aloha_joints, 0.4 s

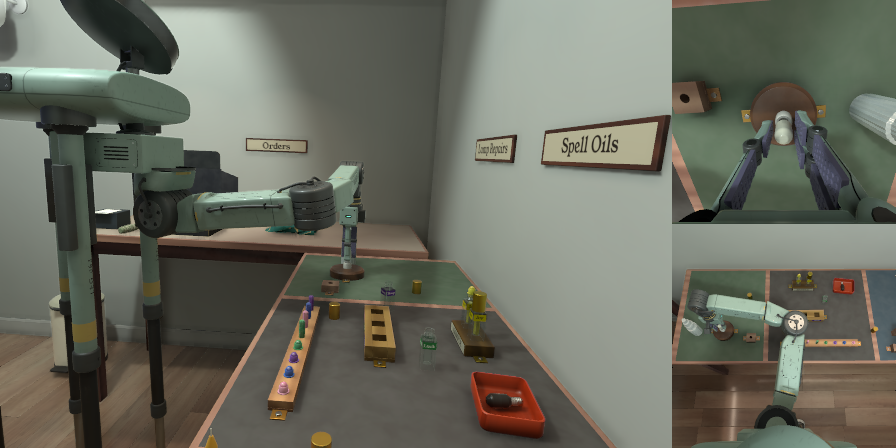R joints 16 95 -80 99 -83 98 -92, 651 289 71, 0 0 -100, 7 100 0, 27. Torso joints 601. Base. Camera 681 -925 372, -6 98 -17, 100 7 4
[0.271, 1.666, -1.405, 1.723, -1.450, 1.716, -1.602, 0.23, 0.601, 0.000, 0.000, 0.000]

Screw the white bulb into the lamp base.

[0.273, 1.671, -1.407, 1.728, -1.450, 1.711, -2.483, 0.23, 0.601, 0.000, 0.000, 0.000]
